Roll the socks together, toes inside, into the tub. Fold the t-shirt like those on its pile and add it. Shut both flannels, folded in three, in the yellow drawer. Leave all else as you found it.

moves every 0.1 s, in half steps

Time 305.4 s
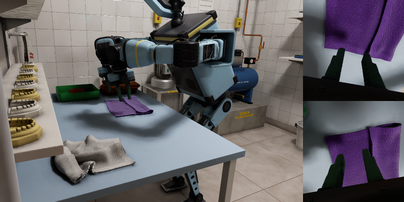C516 R452571551515599507590484540032e441515625 L472571504515599506589484542032e534514468

R452512477493502515500 L450510477493504515500
R453510480493502513500 L453508480493502515500
R472506490496502509500 L472504488496500509500
R491502496 L491502494
hold
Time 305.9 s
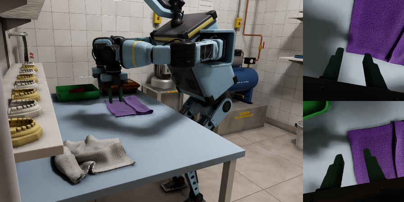C516 R443573547505600503592494539036e441515624 L463573500505600502591494541036e531514469

hold
R500516502500502498500 L498518502500500498500
R499534506501504496500 L496536501503500497500e492510507
R498542510501506496500 L494542499503500497500
R498538508501506496500 L495538497
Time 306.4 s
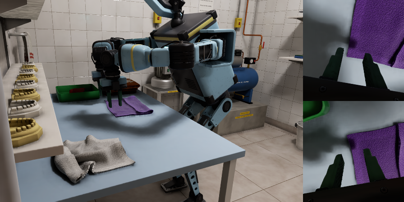C516 R443579548507600503593492537036e442518625 L463579500507600503591492541036e530516470

R501532504500504498500 L496532499500500498500
R500522502 L498524500
R500520502 L500520500
R500520500 L500520500
R500520498e501502496 L500520500
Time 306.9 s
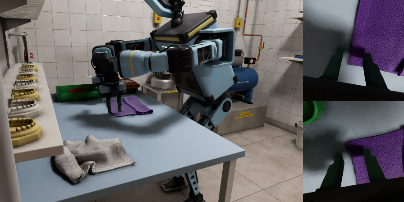C516 R443585549508600503593491535036e442522625 L462586500508600503591491541036e529520472

R500518500 L500518500
R500510500 L500512500
R500504500
hold
hold
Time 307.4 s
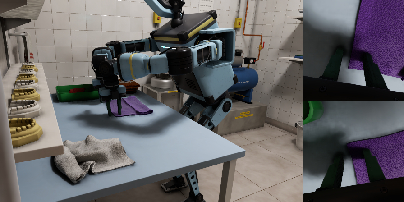C516 R443588549508600503593491535036e442522625 L462588500508600503591491541036e529521472

R502500500500500500495 L502500500500500500495
R504500501500500500490 L503500503500500500490
R503500503 L505500503
R503500503500500500495 L506502501500500500493
R506502501 L506502501
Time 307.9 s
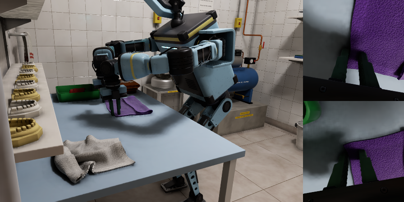C516 R444588549508600503593492535021e442522625 L463588500508600503591491541019e530521471

R506502501500500500492 L504502501500500500495
R505502503 L503502503
R503502503500500500496 L505504503500500500495
R504502501 L506504501
R506502501502500500497 L506504501500500500496
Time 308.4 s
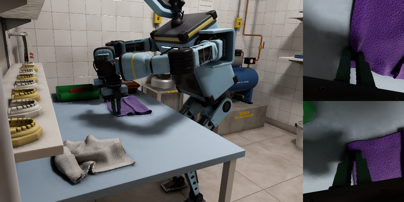C516 R445588550508600503593492535007e442522626 L464588501508600503591491541006e531521471

R505502503 L506504501
R505504503 L506504501
R505504503 L506504501
R505504503 L506504501
hold
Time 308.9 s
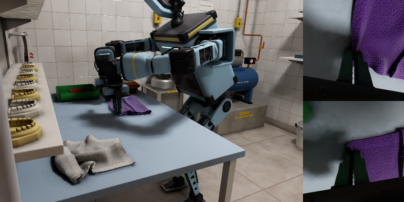C516 R446588550508600503593492535006e442522626 L466588502508600503591492541006e531521470

hold
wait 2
R504492501497496503500 L504492501499500504500
R506480501496492507500 L506480501496500507500
R509474504496494509495 L510472502494500509500
R511474504498498510500 L513472505496500509500
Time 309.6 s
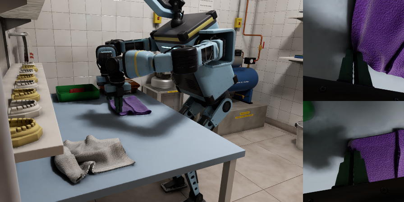C516 R448584551503600501592497539003e441520628 L467584502503600501591497541005e534519468

R513474505498500510500 L517474506496500509500
R515474505496500509500 L517476506496500509500
R519476508496500509500 L521476509496500509500
R525478509496500509500 L526478512496498509500
R527476510496500511500 L530478513496500509500
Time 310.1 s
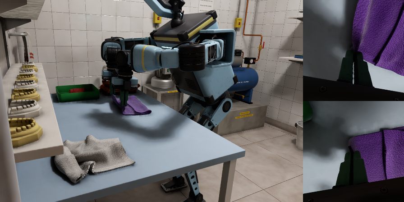C516 R452577553494600497592506539003e440516630 L472578504494600497591506541005e540516464

R527476510497500512500 L532478511496500509500
R530482511498500510500e500480502 L534480513496500509500e525484487
R532488511496500509500 L536486514494500509500
R532488513496500509500 L536488514494500509500
R534490513496500509500 L538490514496500509500
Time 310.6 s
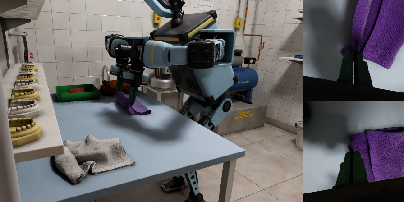C516 R461573556485599493591516538003e439512631 L482573508485599493590517541005e547513461

R532494511496500511500 L536494514496500509500
R532498511497500512500 L536498514496500509500
R530500511498500510500 L536502514496500509500
R530502511496500509500 L534504513496500509500
R528506510496500511500 L530508513496500509500
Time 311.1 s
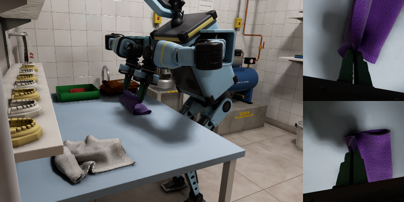C516 R469572559476596490589526537003e440511629 L491572512476596489588526540005e554514458

R525512509496500511500 L528512510496500509500
R523514507496500511500 L527514510496500511500
R521518507496500509500 L525516509494500511500
R519528508498500510500 L523528509496500507500e506514501
R515538505498500508500 L517538508497500505500
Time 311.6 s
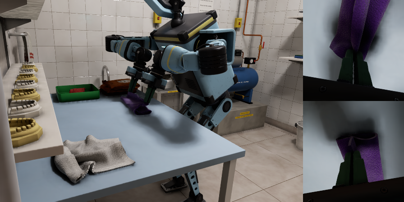C516 R476576561467593486586536536003e441513625 L498577514467593485585536538005e557517458

R509528504 L509528504
hold
R500500500
hold
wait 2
R504500501501500494510 L504500501503500495504
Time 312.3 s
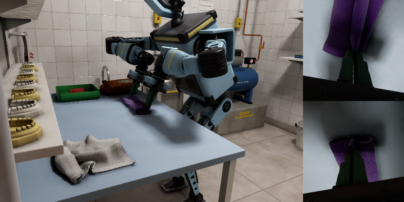C516 R477580561465593486586537536003e442516623 L499580515466593484585537538005e557519458

R505500503504500489513e496496509 L506500501506500489511
R505500503505500485500 L505500503507500487500
R505500503505500485509 L507500504505500485508
R507500504505500485500 L507500504505500485500
R509500504505500485500 L507500504507500485500
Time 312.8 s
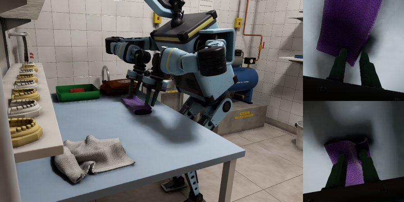C516 R479580562477597490589525537025e441516626 L501580516478597489588525540024e556518458

R513500507508500483500 L511500506508500483500
R516498510508500481504 L516498510508500481504
R518496510508500481500 L518496510508500481500
R517494508508500481504 L516494510510500484504
R509480504505500487500 L509482504507500487500
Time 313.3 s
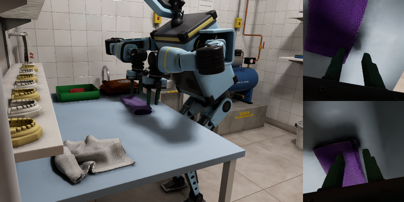C516 R483579564494600497592507539033e440518629 L505580518493600497591507541032e555517458

R502468500504500491503 L502468500504500491504
R498460500504500493500 L498460500504500493500e496472499
R496458499503500495500 L497458497503500495500
R487448495501500496500e500466502 L490448490501500496500
R479438491500500498503 L484438480500500498503
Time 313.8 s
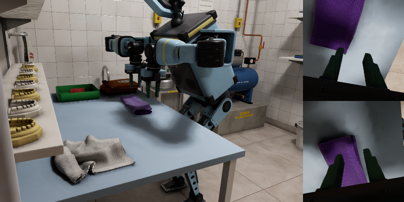C516 R482568564500600500592500539036e440512630 L504569517500600500591500541036e555511458

R475430491 L482432478
R475430491 L482432478
R475430491 L482432478
R477436491 L484436478
R485460495 L490460488
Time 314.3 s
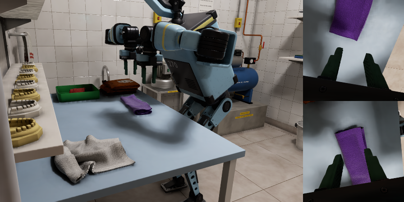C516 R475550561500600500592500538039e440503631 L500550511500600500591500541039e556503458

L495486495
hold
hold
hold
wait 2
B500502500
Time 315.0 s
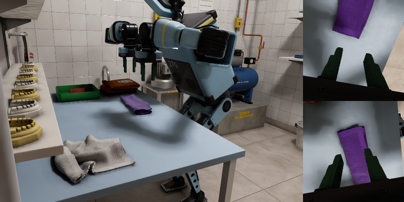C516 R474548561500600500592500538039e440502631 L499549510500600500591500541039e555502458

B500506500
B500509500
B500512500
B500514500
B500517500
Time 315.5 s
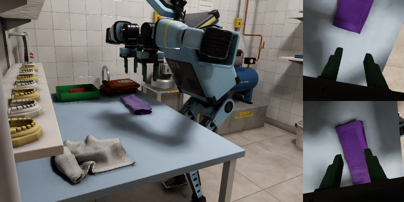C516 R476548557500600500592500538039e442502626 L501549506500600500591500541039e558502454

B500519500
B500522500
B499524500
B499527500
L502500500 B500529500
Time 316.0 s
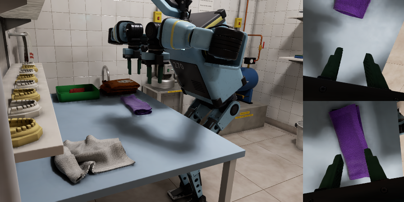C516 R482548546500600500592500538039e448502615 L507549495500600500591500541039e564502443

B500531499
B500532499
B500534500
B500536500
B499537500
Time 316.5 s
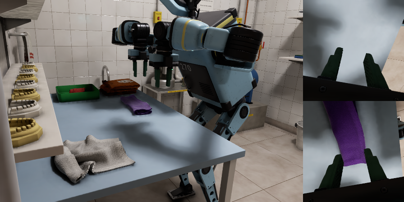C516 R491548530500600500592500538039e457502600 L515549479500600500591500541039e572502427

B499538500
B500539500
B500539500
B500540500
B500540499
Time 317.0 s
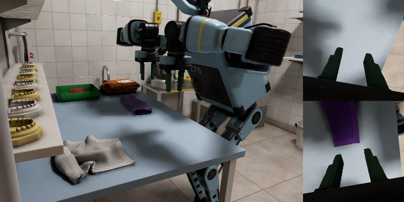C516 R500548512500600500592500538039e466502581 L525549461500600500591500541039e582502409

B500539499
B499540500
B499539500
B500538500
B500537500
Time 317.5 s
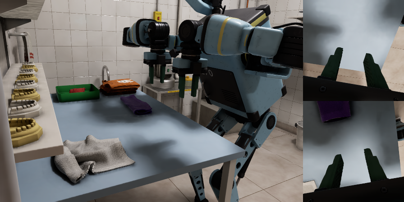C516 R511548493500600500592500538039e476502563 L535549442500600500591500541039e591502390

B500537500
B500536500
B500535500
B499533499
B499530499
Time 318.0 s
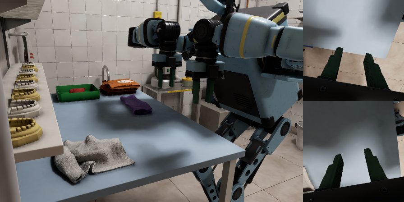C516 R519548476500600500592500538039e485502546 L544549425500600500591500541039e600502373

B500528500
B500526500
B500524500
B500522500
B500519500
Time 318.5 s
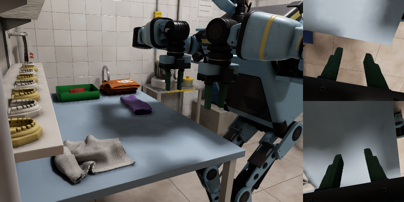C516 R526548464500600500592500538039e492502534 L550549413500600500591500541039e607502361

B500517500
B500514500
B500511500
B500508500
B500505500
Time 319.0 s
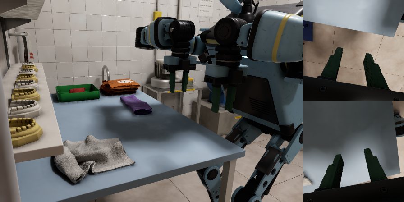C516 R529548458500600500593500538039e495502527 L554549407500600500591500541039e610502354

hold
hold
hold
R470510485494500499500 L464510494500498502500
R439520471488498497500 L431518487500496502500
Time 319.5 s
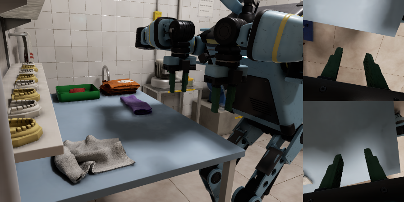C516 R527549456500600499592501538039e495503528 L551549406499600500591501541039e608503355

R424526463486498497500 L415524486498496502500
R426526464484498497500 L415522488497496503500
R430522465484498497500 L417522486499496504500
R430522465484498497500e498518510 L417522486499496504500e450504524
R426524464484498499500 L415522486497494503500
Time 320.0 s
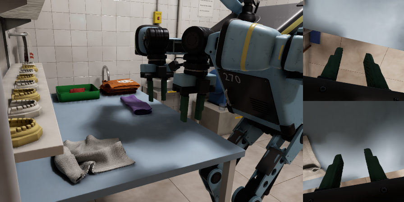C516 R507555447504599486592502540039e494510531 L529556402498600499589502545039e594506360

R426524466486498499500 L413520485497494503500
R427522466486498497500 L417522486499496504500
R428522464484498497500 L417522484497496505500
R428522462484498499500 L417524486497496503500
R436522466486498499500e505514485 L421520487499496504500
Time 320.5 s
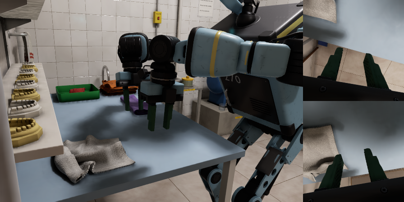C516 R487561437506596473591506542039e495516529 L506562399495600497587506549039e580508370

R459514479490498498500 L451512491
hold
hold
hold
hold
